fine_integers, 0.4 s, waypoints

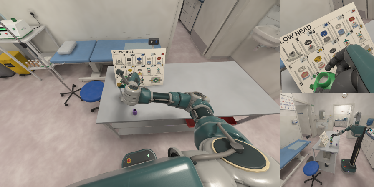R 547 -24 1083, 68 45 -58, 57 -82 4, 25, tips 16 19 124, 15 72 125, 6 44 67, -10 41 60, -22 41 54. Base. Head -13 55. Camera 123 -19 1513, 55 -12 -82, -22 -98 0
54746,-2395,108311,-24641,-8016,-12904,2456,1623,1870,12422,1499,7226,12522,636,4427,6741,-1016,4099,5991,-2218,4066,5367,0,0,0,-2201,9653

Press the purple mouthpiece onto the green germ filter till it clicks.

54148,-2574,113515,-24467,-8372,-12706,4064,1477,791,12423,1500,8524,12523,636,4328,7382,-1019,4114,6427,-2186,3997,5787,4,21,2,-2204,9653
